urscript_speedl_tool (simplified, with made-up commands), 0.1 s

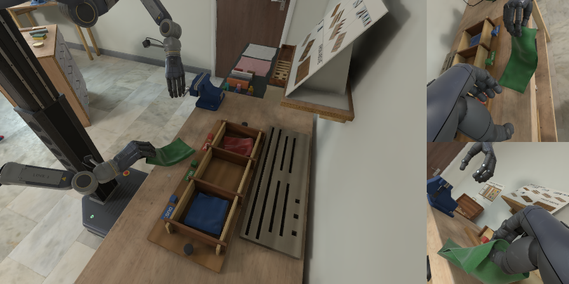R -241 626 522, 58 64 51, 43 -77 47, 0, tips 15 40 123, 21 55 125, 4 55 125, -13 51 122, -28 52 109. L -167 519 779, 0 100 -1, -12 1 99, 50, tips 15 -14 124, 21 -79 125, 4 -80 125, -12 -80 122, -27 -82 109. Base. Camera 720, 1 74 68, 100 -1 0

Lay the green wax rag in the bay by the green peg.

right: speedl(in_tool([-0.012, 0.084, -0.020, 0.28, 0.13, -0.08]), a=5)
right: rq_move(255)
right: set_thumb([0.000, 0.000, 0.000])
right: set_index([0.000, 0.000, 0.000])
right: set_middle([0.000, 0.000, 0.000])
right: set_ring([0.000, 0.000, 0.000])
right: set_little([0.000, 0.000, 0.000])
left: speedl(in_tool([0.005, 0.019, -0.008, -0.01, -0.01, -0.03]), a=5)
left: rq_move(122)
left: set_thumb([0.000, 0.000, 0.000])
left: set_index([0.000, 0.000, 0.000])
left: set_middle([0.000, 0.000, 0.000])
left: set_ring([0.000, 0.000, 0.000])
left: set_little([0.000, 0.000, 0.000])
set_base([0.000, 0.000, 0.00])
